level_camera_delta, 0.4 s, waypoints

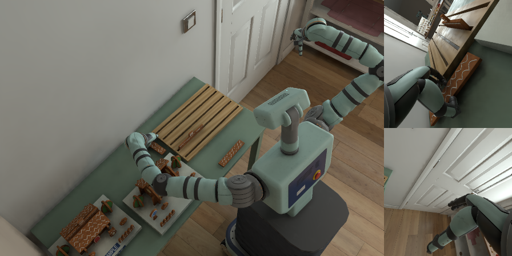R 414 1253 1258, 0 100 0, -21 0 98, 81, tips 13 -10 103, 18 89 104, 3 90 105. L -265 1640 1003, -14 98 16, -64 3 -77, 17, tips 14 -18 91, 14 -59 92, 5 -36 55. Base. Camera 1647, -3 83 55, 100 4 0

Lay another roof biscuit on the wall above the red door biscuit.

R500500500500500501500t500500500 L501446500499499500486t499495499i501507498m500500499 B500500500
